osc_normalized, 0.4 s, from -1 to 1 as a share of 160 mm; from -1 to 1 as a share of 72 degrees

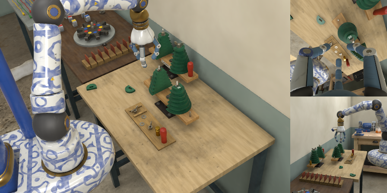R 423 294 228, 1 1 -100, 65 -76 0, 50, tips 0 -33 147, 29 16 147, -29 17 147. Base. Camera 257 -822 1040, 10 74 -67, 97 -21 -10

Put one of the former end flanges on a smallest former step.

[-0.241, 0.316, -0.515, -0.005, 0.003, 0.119, 0.30, 0.000, 0.000, 0.000, 0.000, 0.000, 0.000, 0.000, 0.000, 0.000, 0.000, 0.000, 0.000]
